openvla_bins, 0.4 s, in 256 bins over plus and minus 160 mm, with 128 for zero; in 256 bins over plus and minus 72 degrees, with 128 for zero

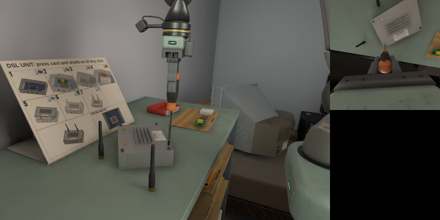R 20 -61 572, -5 96 28, 16 -27 95, 31. Base. Camera 322, 4 -96 -28

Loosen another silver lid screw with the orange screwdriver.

127 129 127 124 216 153 51 128 128 128
